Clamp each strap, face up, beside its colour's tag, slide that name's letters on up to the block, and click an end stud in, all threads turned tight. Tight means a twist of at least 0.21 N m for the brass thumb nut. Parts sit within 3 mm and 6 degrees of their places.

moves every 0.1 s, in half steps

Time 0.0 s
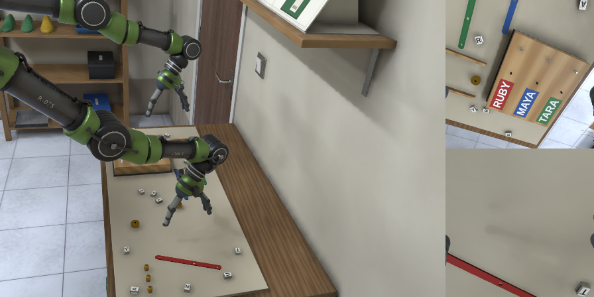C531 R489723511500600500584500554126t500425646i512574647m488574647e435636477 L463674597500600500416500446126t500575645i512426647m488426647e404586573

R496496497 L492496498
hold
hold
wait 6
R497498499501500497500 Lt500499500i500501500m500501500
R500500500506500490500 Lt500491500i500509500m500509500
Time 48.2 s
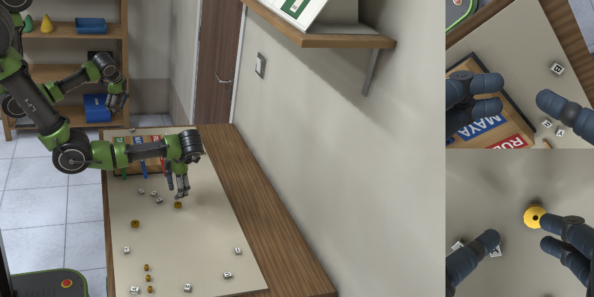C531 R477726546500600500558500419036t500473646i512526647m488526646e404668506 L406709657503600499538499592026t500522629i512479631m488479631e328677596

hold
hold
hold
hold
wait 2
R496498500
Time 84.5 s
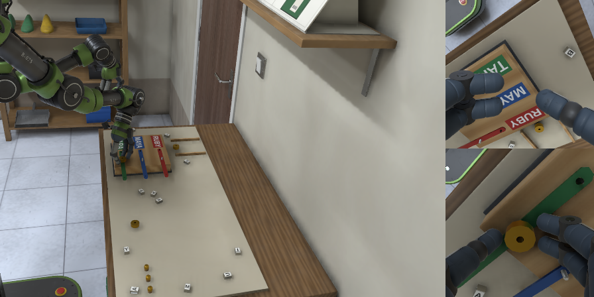C531 R423724590500600501529499596032t500475646i512524647m488524646e391636536 L403690646503600499539499592026t500522629i512479631m488479631e325657584

R499498494500358500500
R500498496499358498500
R502498495499358498500
R502498495499360498500
R502498495499360498500
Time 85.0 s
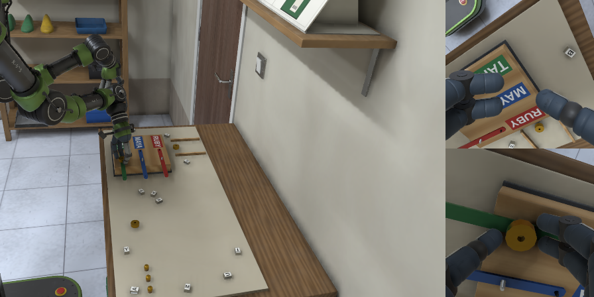C531 R423724590499600501432499574032t500475646i512524647m488524646e380645527 L403689646503600499539499592026t500522629i512479631m488479631e325657584

R502498495499360498500
R502498495501358497500
R503498496501358497500
R502498499501364497500
R502498499501402497500
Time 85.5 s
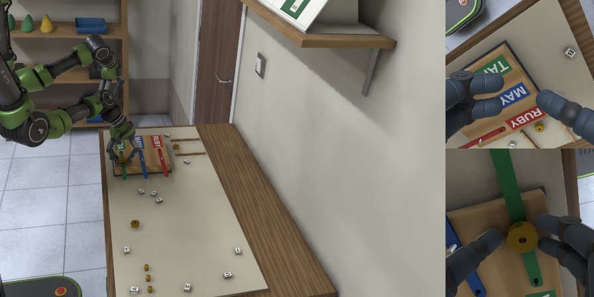C531 R424724590500600499402499481032t500475646i512524647m488524646e373653510 L403689646503600499539499592026t500522629i512479631m488479631e325657584

R502498499502446499500
hold
hold
hold
hold
hold
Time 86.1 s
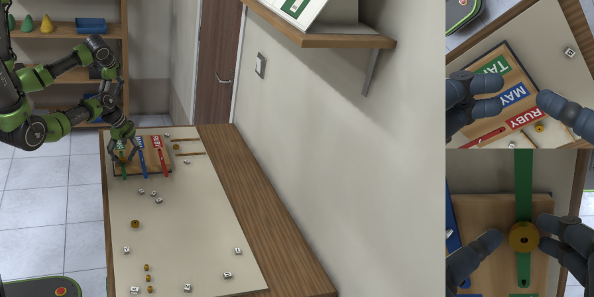C531 R424724590500600500406500466032t500475646i512524647m488524646e372654506 L403690646503600499539499592026t500522629i512479631m488479631e325657584

Rt500504500i500496500m500497500
Rt500512500i500488500m500489500
Rt500508500i500492500m500492500
Rt500502499i500499499m500498499
Rt500504497i500499498m500496498
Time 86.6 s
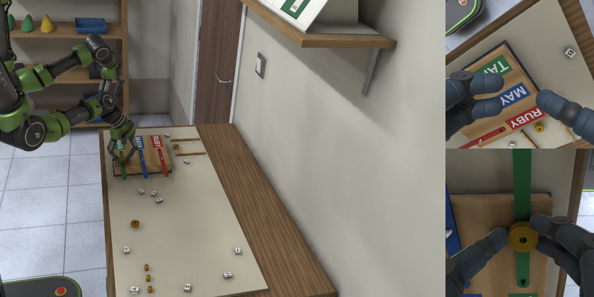C531 R424724590500600500406500466021t500481646i512518647m488521647e372654506 L403689646503600499539499592026t500522629i512479631m488479631e325657584

Rt500505496i500498497m500495497
R499498498502504499500t500503498i500499499m500496498
R496498497500538500500t500503498i500498499m500495498
R495498496500580500500t500504499
R495498496500614500500t500506498i500496499m500493498
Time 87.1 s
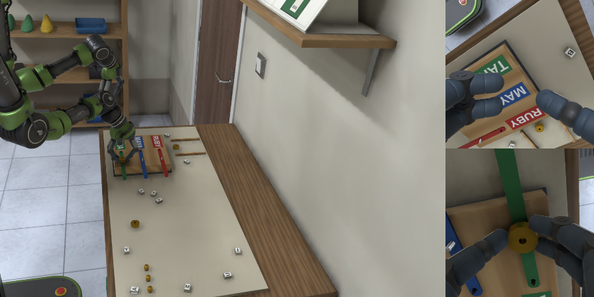C531 R424724590499600500401499484020t500482644i512517645m488520646e373654509 L403689646503600499539499592026t500522629i512479631m488479631e325657584

R494498497499628498500t500507498
R495498498499632498500
R495498498499632498500t500508497i500496499m500493498
R495498498500632500500t500509497m500493498
R496496500500632500500t500510497i500495499m500492498
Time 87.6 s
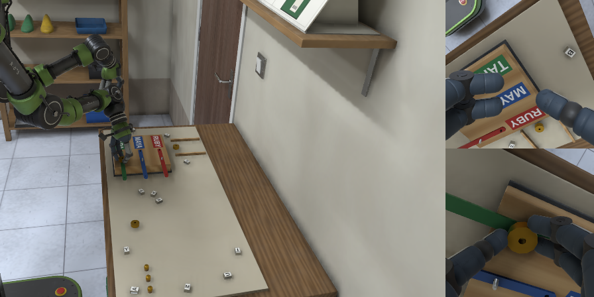C531 R423725589501600501437500578018t500482644i512516645m488519646e378647524 L403689646503600499539499592026t500522629i512479631m488479631e325657584

R496496500499632503500
R497496502499632503500
R498498501499632503500
R498498501501632502500
R498498501501632502500
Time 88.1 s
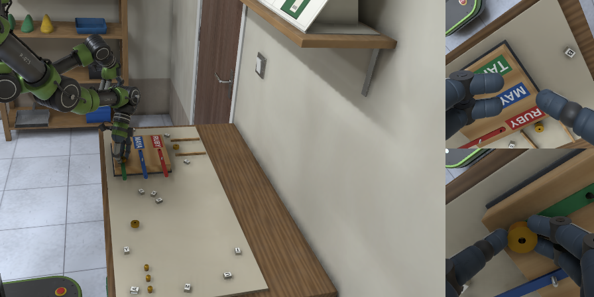C531 R422725590501600500528500596018t500482644i512515645m488519646e388637535 L403690646503600499539499592026t500522629i512479631m488479631e325657584

R499498503501632502500
R499498503501632502500
R501498502501632502500
R501498502503634501500
R503498501503634501500
